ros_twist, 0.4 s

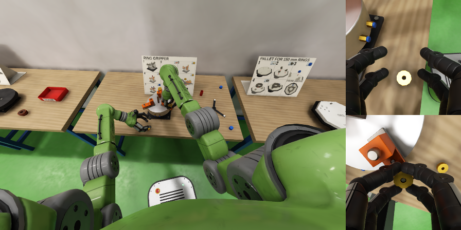R 589 -98 131, 0 -1 -100, 21 -98 0, 0, tips 19 -8 146, 18 4 145, -18 11 146, -18 -10 146. L 510 71 72, -6 -75 -66, -100 8 1, 46, tips 18 31 147, 18 -31 147, -18 -31 147, -18 31 147. Base. Camera 105 -14 741, 54 -12 -83, -21 -98 0

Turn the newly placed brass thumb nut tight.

right_twist: {linear: {x: 0.001, y: 0.000, z: 0.001}, angular: {x: 0.00, y: 0.00, z: 0.30}}
right_gripper: {position: 0.011}
right_thumb: {thumb_x: 0.000, thumb_y: -0.025, thumb_z: 0.004}
right_index: {index_x: 0.000, index_y: 0.030, index_z: 0.007}
right_middle: {middle_x: 0.000, middle_y: 0.028, middle_z: 0.006}
right_ring: {ring_x: 0.000, ring_y: -0.025, ring_z: 0.005}
left_twist: {linear: {x: 0.000, y: 0.000, z: 0.000}, angular: {x: 0.00, y: 0.00, z: 0.00}}
left_gripper: {position: 0.046}
left_thumb: {thumb_x: 0.000, thumb_y: 0.000, thumb_z: 0.000}
left_index: {index_x: 0.000, index_y: 0.000, index_z: 0.000}
left_middle: {middle_x: 0.000, middle_y: 0.000, middle_z: 0.000}
left_ring: {ring_x: 0.000, ring_y: 0.000, ring_z: 0.000}
cmd_vel: {linear: {x: 0.000, y: 0.000}, angular: {z: 0.000}}
